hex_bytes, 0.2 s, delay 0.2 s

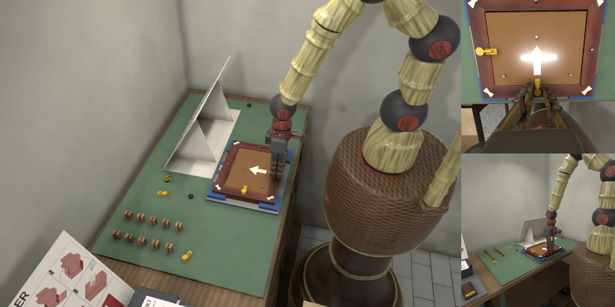R 137 969 924, 0 100 1, 26 -1 97, 23. Base. Camera 1035, -2 69 72, 100 3 0

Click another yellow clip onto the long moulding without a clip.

8207CC73C7FF7FF7D5C8C800800800
